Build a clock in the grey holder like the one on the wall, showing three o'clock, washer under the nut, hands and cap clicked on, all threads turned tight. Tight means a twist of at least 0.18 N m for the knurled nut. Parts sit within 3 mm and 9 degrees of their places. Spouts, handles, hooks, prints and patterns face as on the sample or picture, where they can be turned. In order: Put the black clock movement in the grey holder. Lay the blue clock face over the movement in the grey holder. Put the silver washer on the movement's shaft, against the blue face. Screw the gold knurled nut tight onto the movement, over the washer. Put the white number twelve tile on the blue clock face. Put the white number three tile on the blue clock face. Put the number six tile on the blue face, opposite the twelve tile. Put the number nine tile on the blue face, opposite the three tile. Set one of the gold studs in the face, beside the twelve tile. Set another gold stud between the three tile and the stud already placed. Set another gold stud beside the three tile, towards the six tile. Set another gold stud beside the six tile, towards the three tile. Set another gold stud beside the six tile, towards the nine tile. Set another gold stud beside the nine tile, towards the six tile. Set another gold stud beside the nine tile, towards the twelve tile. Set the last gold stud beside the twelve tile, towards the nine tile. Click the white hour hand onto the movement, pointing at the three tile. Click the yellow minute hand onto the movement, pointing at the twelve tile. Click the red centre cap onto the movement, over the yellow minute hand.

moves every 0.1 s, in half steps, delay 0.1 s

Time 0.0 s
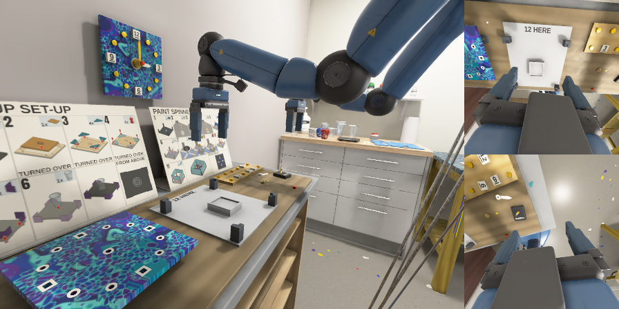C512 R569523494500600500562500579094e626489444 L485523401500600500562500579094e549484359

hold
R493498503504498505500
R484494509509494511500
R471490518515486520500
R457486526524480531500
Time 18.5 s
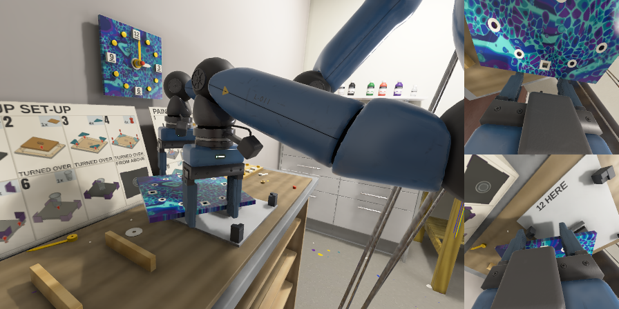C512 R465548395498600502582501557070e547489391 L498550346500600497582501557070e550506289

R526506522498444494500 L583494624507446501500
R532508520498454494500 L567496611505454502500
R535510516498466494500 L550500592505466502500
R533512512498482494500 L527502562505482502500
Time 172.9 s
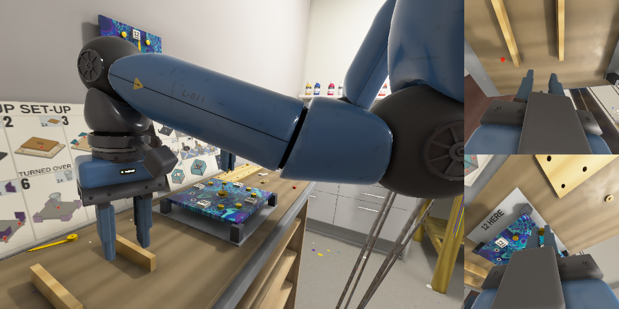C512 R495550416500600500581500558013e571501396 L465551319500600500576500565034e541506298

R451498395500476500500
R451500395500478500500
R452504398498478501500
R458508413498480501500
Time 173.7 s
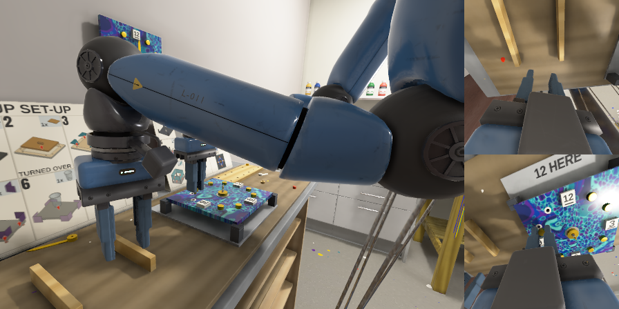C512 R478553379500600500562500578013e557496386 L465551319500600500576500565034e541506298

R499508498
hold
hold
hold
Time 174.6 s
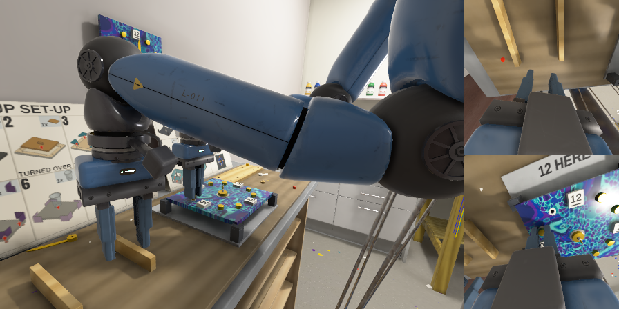C512 R478556379500600500561500579013e557495386 L465551319500600500576500565034e541506298

R500514500
R500518500
R500520500
R500520500
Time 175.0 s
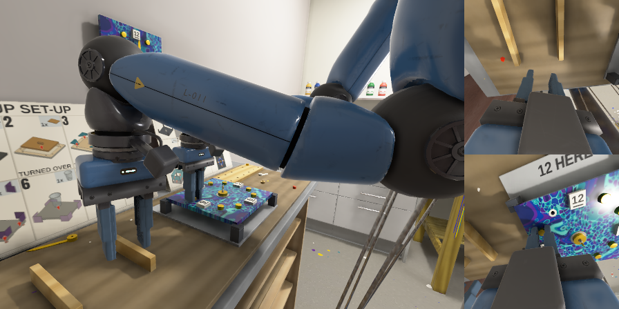C512 R478558379500600500562500579013e557495386 L465551319500600500576500565034e541506298

R500526500
hold
hold
hold
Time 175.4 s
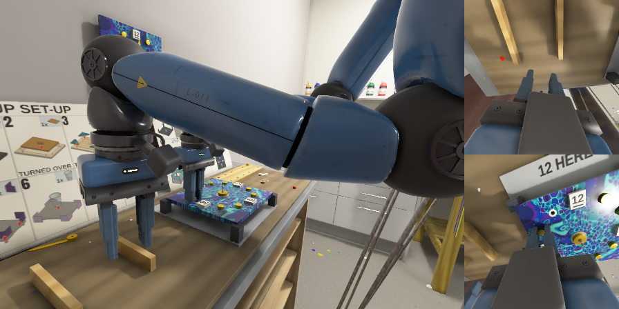C512 R478558379500600500562500579013e557495386 L466550319500600500576500565034e541506298

R500514500
R500502500500500500510
R500500500
hold
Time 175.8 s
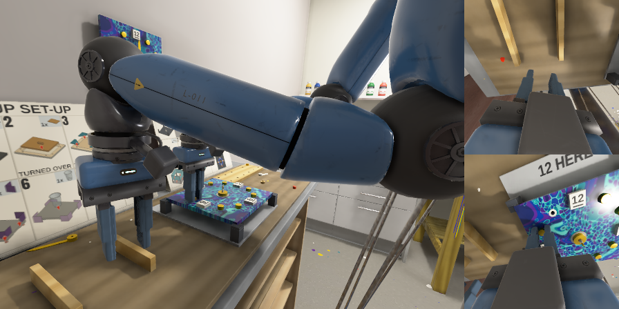C512 R478558379500600500562500579013e558496386 L465551319500600500576500565034e541506298

R500500500500500500500
hold
hold
R500496500
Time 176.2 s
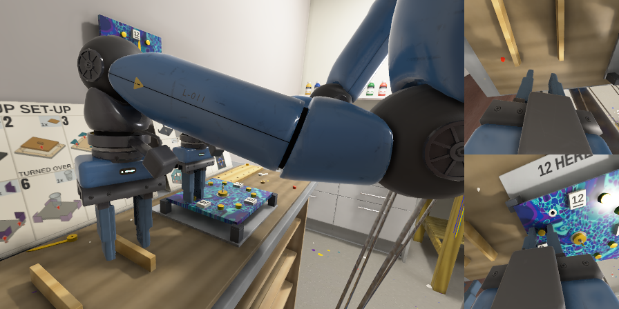C512 R478558379500600500562500579023e557496386 L465551319500600500576500565034e541506298

R502484504
R505472511500502500500
R514472535500508500500
R523476562500514500500
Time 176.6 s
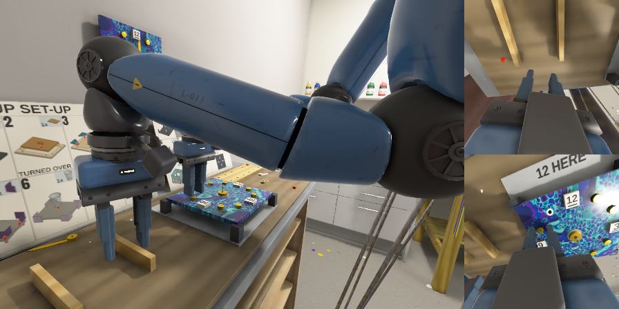C512 R479553383500600500564500577023e559496387 L465551319500600500576500565034e541506298

R528482586500520500500
R532486601500524500500
R535492609500526500500
R538496610500526500500
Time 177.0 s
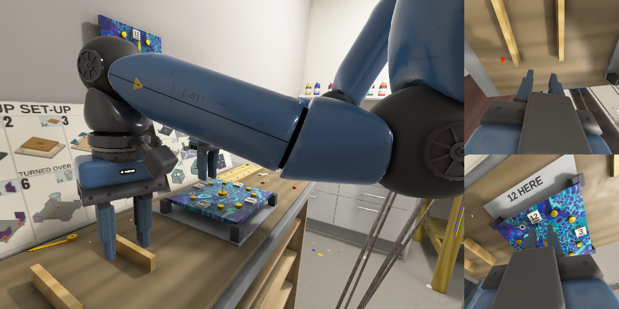C512 R486550404499600500576501565023e565499394 L465551319500600500576500565034e541506298

R537500608501526497500
R537502608502526499505
R535502609502526499500
R535502609502526499500
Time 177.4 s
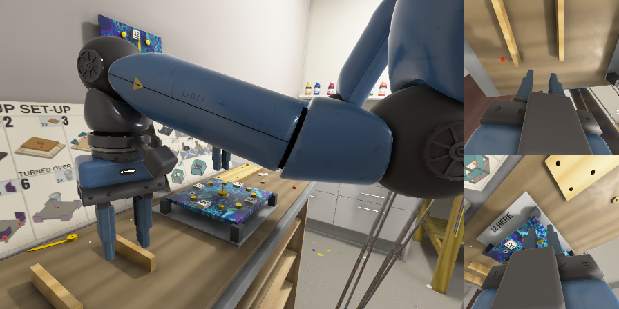C512 R494550428500600500587500549023e569500401 L465551319500600500576500565034e541506298

R536504611500526500500
R538506610500526500500
R537506608502526499500
R535508609502526499500
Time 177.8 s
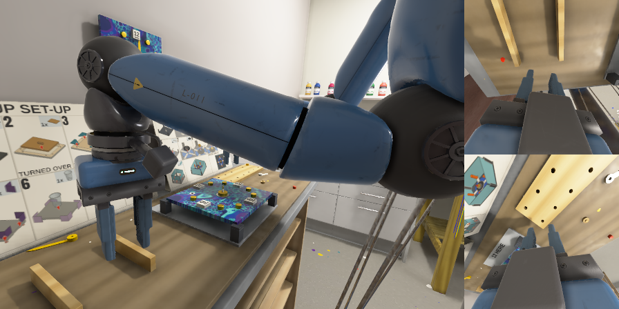C512 R503551452500600499595500530028e570499409 L465551319500600500576500565034e541506298

R535508609502526499500
R536510606502526499500
R535512609500526500500
R535512609500526500500
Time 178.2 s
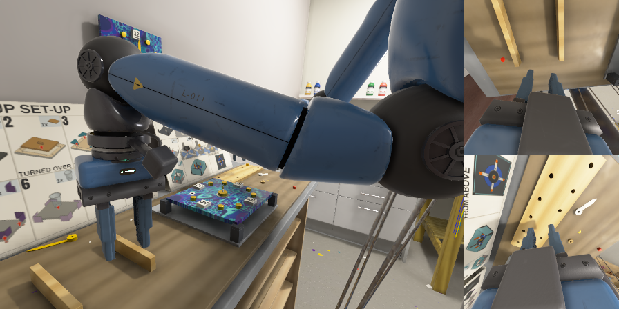C512 R511554476500600499599500510028e568495421 L465551319500600500576500565034e541506298

R535514607502528499500
R534518601502526499500
R530518585503522501500
R523518568503516501500
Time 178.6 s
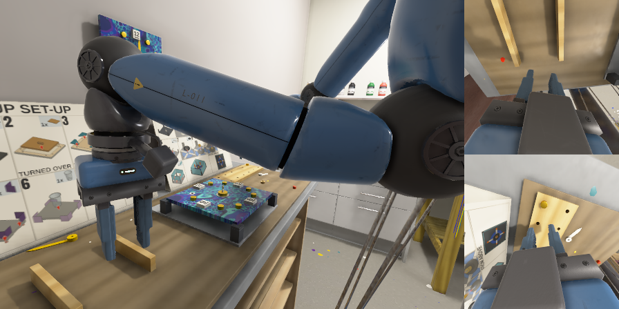C512 R519558498500600500600500491028e566487435 L465551319500600500576500565034e541506298

R513520542500510500500
R504520520
R500512506
hold
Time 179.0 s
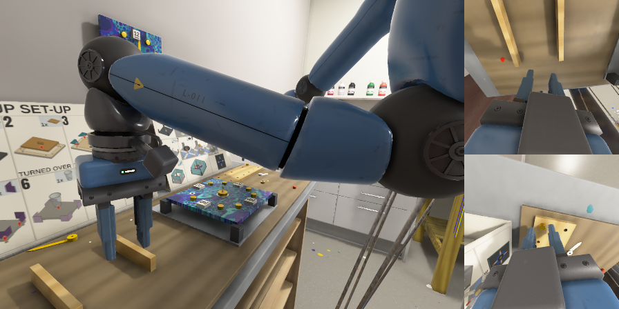C512 R520562504500600499599500486028e564481441 L465551319500600500576500565034e541506298

hold
R501508497
R502518499
R502520499
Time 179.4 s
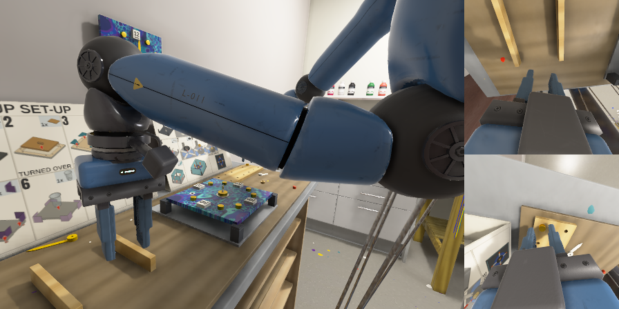C512 R521564504500600500599500486028e564481442 L465551319500600500576500565034e541506298

R500516500
R500510500
hold
hold
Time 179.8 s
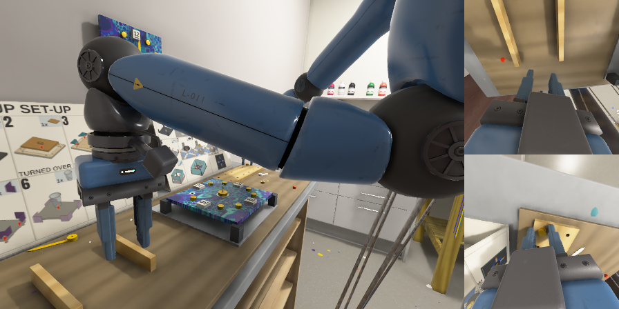C512 R521566504500600500599500486028e563480443 L465551319500600500576500565034e541506298

R499498498502500499472
hold
R500500500
hold
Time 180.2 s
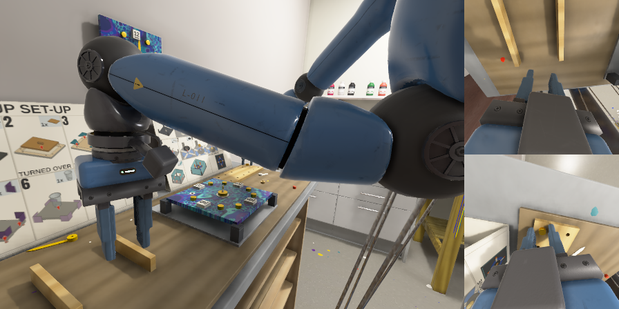C512 R520566504500600500599500486020e563480442 L465551319500600500576500565034e541506298

hold
hold
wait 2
R500492500
R500484500
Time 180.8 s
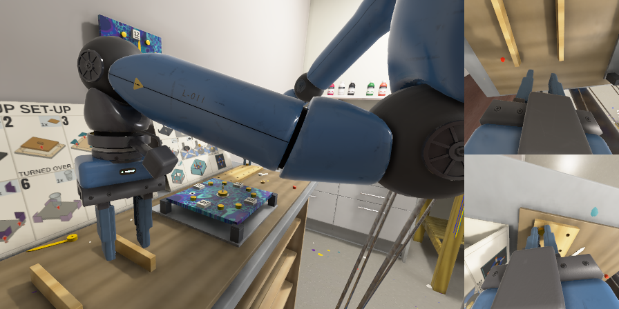C512 R520566504500600500599500486013e563480442 L465551319500600500576500565034e541506298

R500476500
R498470496
R494468479498498501500
R485470458498494501500
